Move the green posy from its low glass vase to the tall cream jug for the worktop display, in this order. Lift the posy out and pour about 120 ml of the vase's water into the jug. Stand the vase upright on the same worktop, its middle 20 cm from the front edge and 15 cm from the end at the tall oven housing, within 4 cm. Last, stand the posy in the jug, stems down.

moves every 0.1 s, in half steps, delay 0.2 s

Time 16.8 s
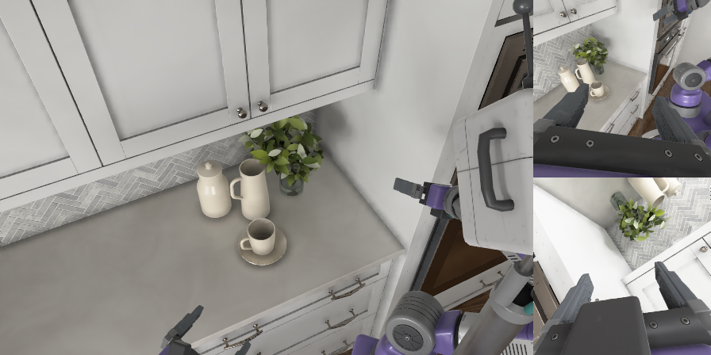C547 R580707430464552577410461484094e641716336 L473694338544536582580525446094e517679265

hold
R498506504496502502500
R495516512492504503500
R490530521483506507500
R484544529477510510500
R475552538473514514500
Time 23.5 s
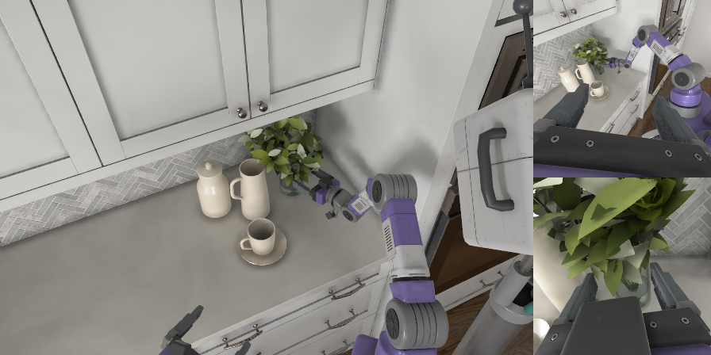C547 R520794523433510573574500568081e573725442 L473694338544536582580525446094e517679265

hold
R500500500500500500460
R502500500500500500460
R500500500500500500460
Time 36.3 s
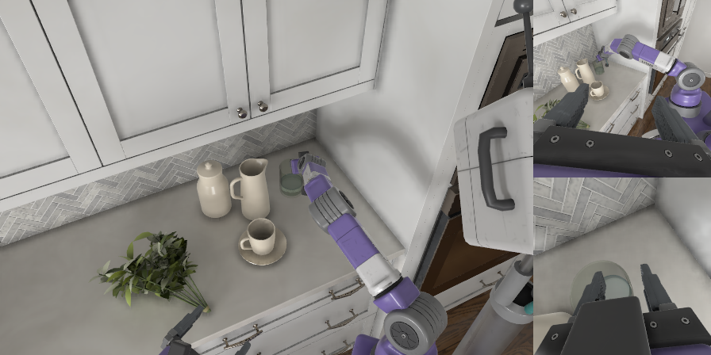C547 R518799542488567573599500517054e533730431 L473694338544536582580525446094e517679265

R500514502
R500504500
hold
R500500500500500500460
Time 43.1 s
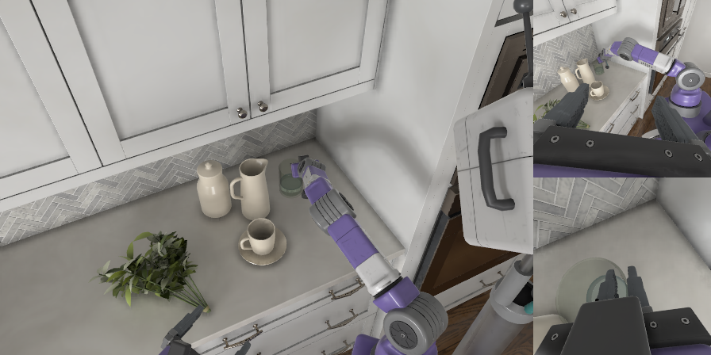C547 R518803543488567573599500517019e533732432 L473694338544536582580525446094e517679265

hold
hold
hold
hold
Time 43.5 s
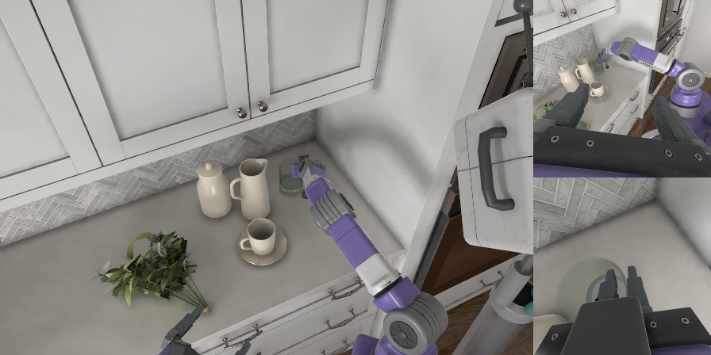C547 R518803543488567573599500517019e533732432 L473694338544536582580525446094e517679265

hold
hold
hold
hold
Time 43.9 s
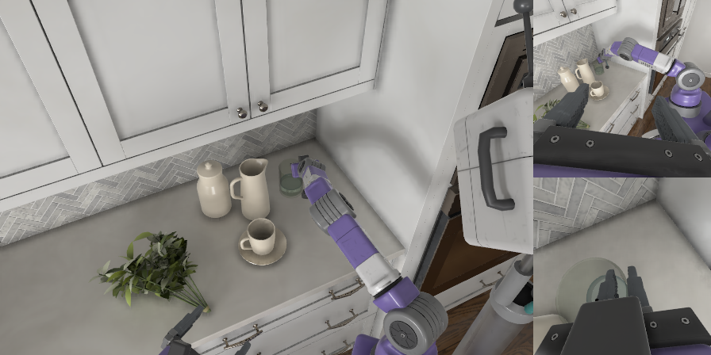C547 R518803543488567573599500517019e533732432 L473694338544536582580525446094e517679265

R498482500
R498462500
R498438498502500498500
R497430492504498496500
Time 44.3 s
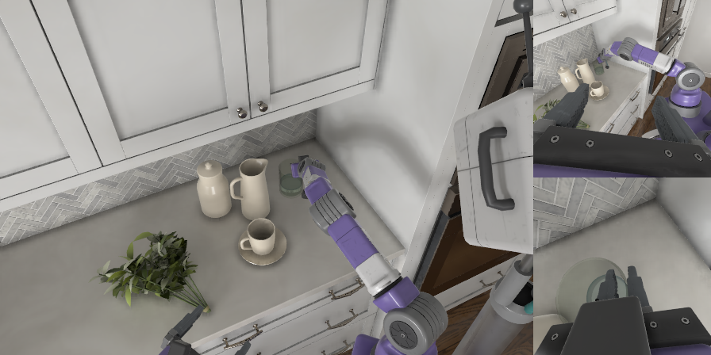C547 R518802542487568572598500518017e533731431 L473694339544536582580525446094e517679265

R491422481505494490500e492448473
R488422475505490484500
R484422471506488480500
R484424471506488480500
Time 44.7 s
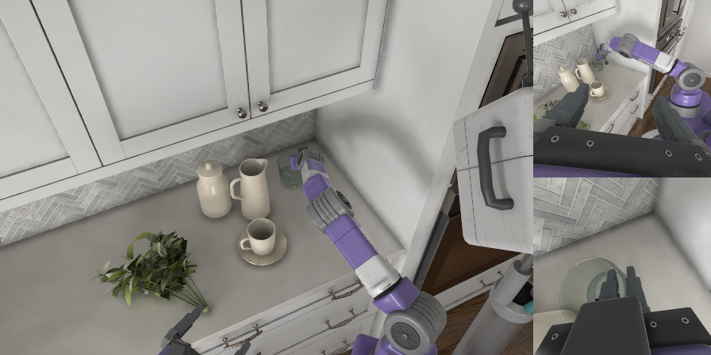C547 R517788540489567574598493520015e530721425 L473694339544536582580525446094e517679265

R482428473508488479500
R484432475508490477500
R483438481508490477500
R483444485508492477500
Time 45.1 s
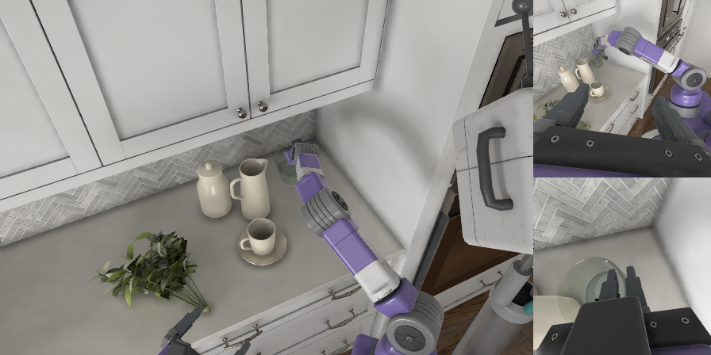C547 R513773534493565576593477528015e524715416 L473694339544536582580525446094e517679265

R483450491510492477500
R483456493510494477500e466520475
R484458497510494477500e466528479
R482462497510494477500
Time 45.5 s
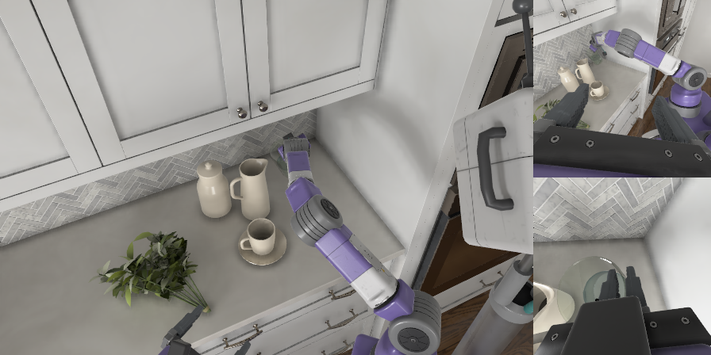C547 R510762531500561579585459532015e518716410 L473694339544536582580525446094e517679265

R482466495510496477500
R483472493510498477500e471536484
R481476492510498479500
R477480492510498479500
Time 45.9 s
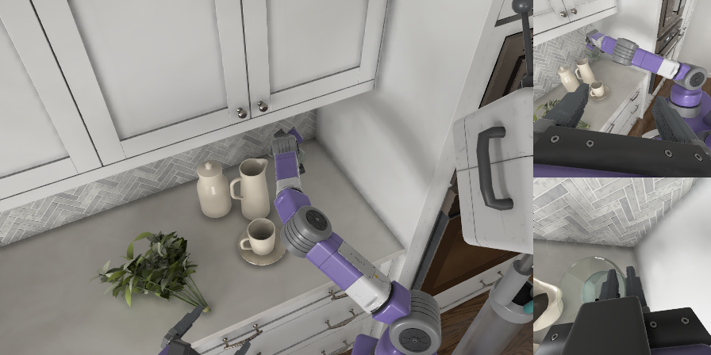C547 R506755530507555583576443531015e512722407 L473694339544536582580525446094e517679265

R479480492510500479500
R479484490510500479500e477544488
R483486491509500483500
R487488493507500487500
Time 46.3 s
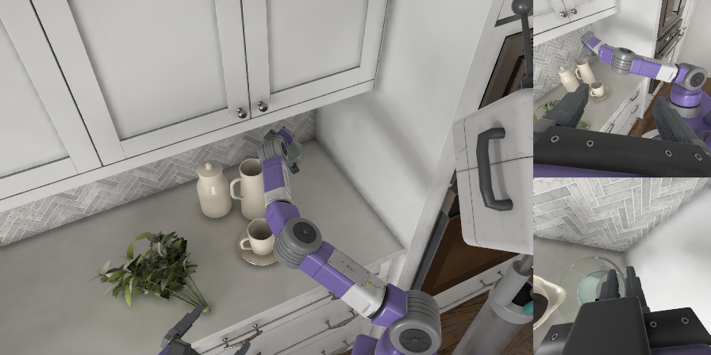C547 R502751528515548587566430528015e508730404 L473694339544536582580525446094e517679265

R494490496505500492500
R500494498502500496500
hold
hold
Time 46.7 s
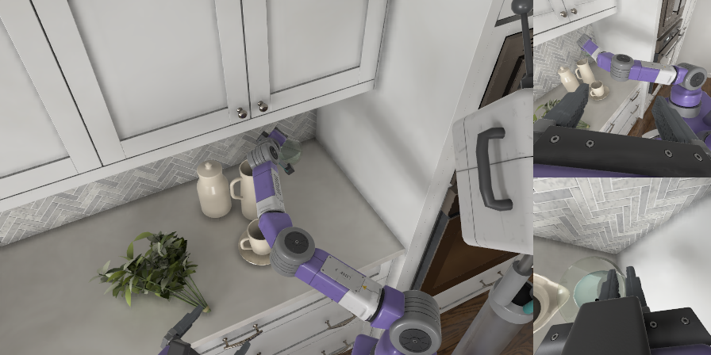C547 R499749527518543588560424525015e506733403 L473694339544536582580525446094e517679265

hold
R500498498
hold
hold
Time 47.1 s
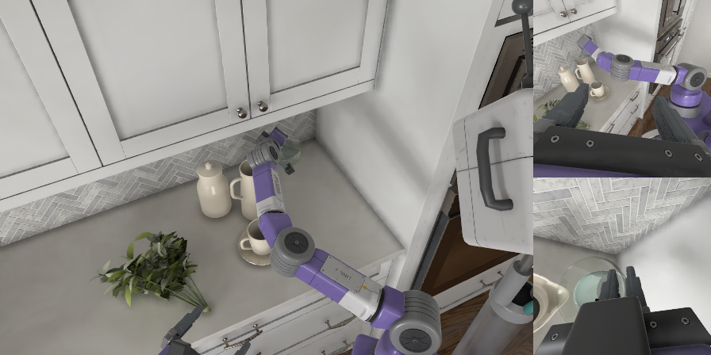C547 R499749527519543588559424525015e506733403 L473694339544536582580525446094e517679265

hold
hold
hold
hold
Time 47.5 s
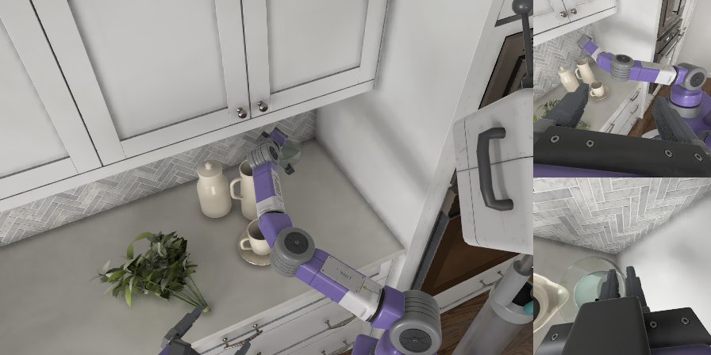C547 R499750527519543588559424525015e506733403 L473694339544536582580525446094e517679265

hold
hold
hold
R490492495507500490500
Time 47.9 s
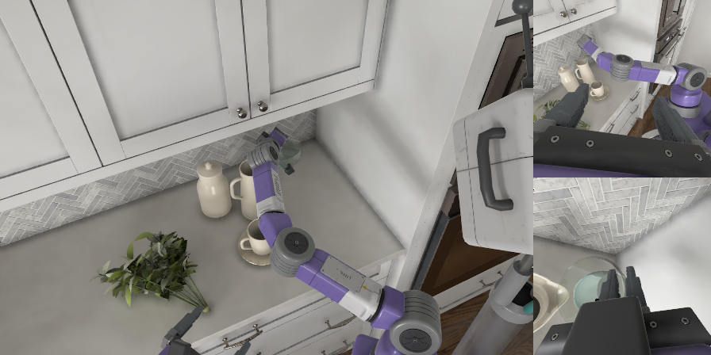C547 R499750527519543588559424525015e506733403 L473694339544536582580525446094e517679265

R481488492512500481500e486540495
R471488490512500477500e486552497
R473490490512500479500
R479490490512500481500
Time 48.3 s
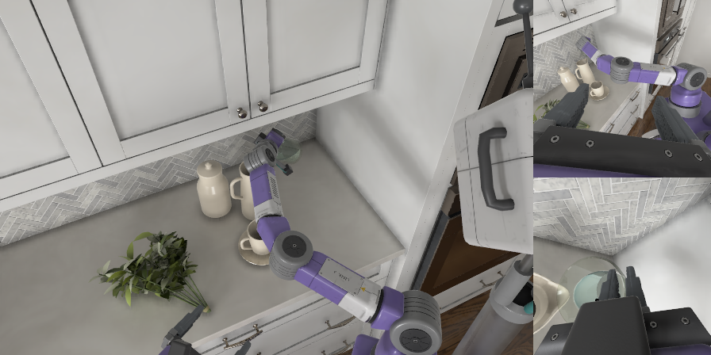C547 R497748526522537590553418521015e504740402 L473694338544536582580525446094e517679265

R487488493509500483500
R490488495509500487500
R492494495507500490500
R496496498505500492500
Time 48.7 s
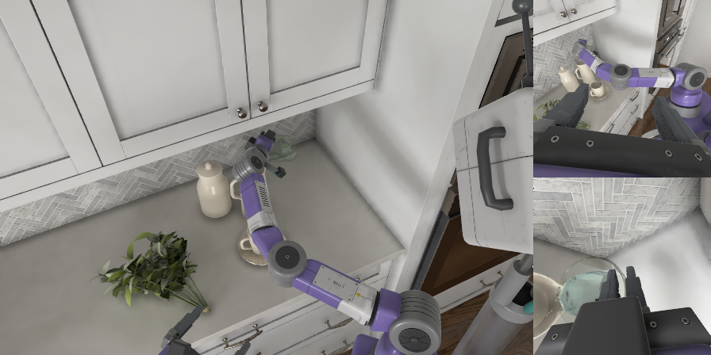C547 R492747525526528592542410515014e503745402 L473694338544536582580525446094e517679265

R496496498505500492500
R498496496505500492500
R496496496505500492500
R496494496505500492500
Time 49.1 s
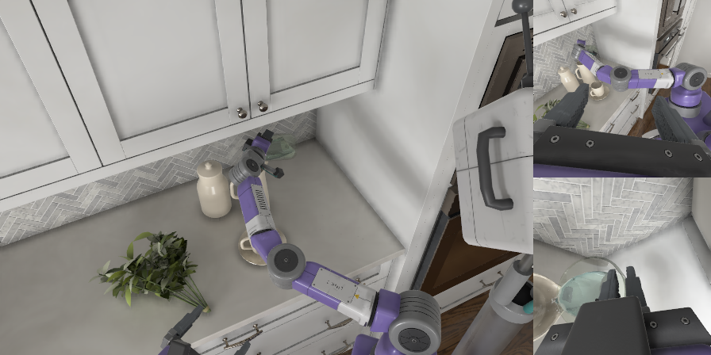C547 R491747524528523593537408512014e503748401 L473694339544536582580525446094e517679265

R496496496505500492500
R496496498504500494500
R496496498504500494500
R496496498505500492500
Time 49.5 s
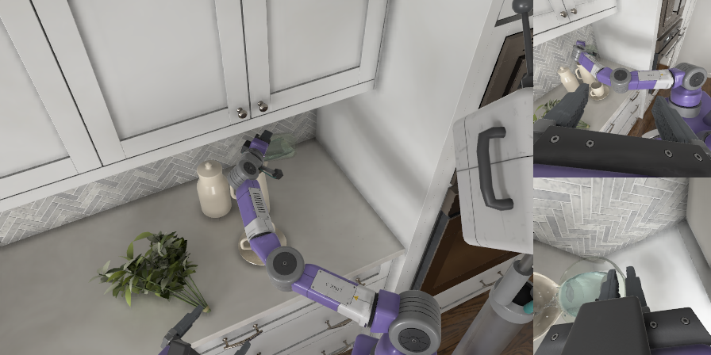C547 R490746524529520594533406510014e502750401 L473694339544536582580525446094e517679265

R496496496505500492500
R496496496503500492500
R496496496503500492500
R496496498505500492500
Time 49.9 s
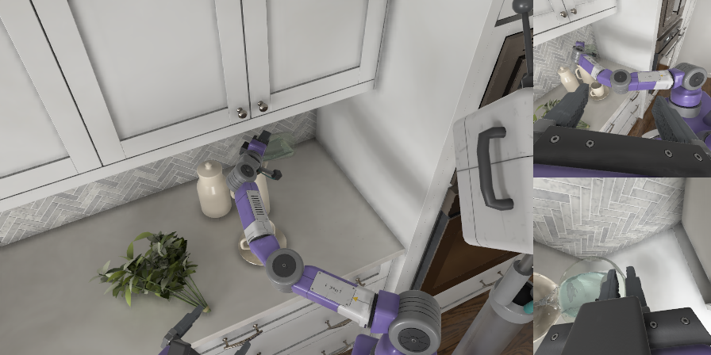C547 R489746523529517594529405508014e502751401 L473694339544536582580525446094e517679265

R498496498504500494500
R498496498504500494500
R496494496505500492500
R496494496505500492500
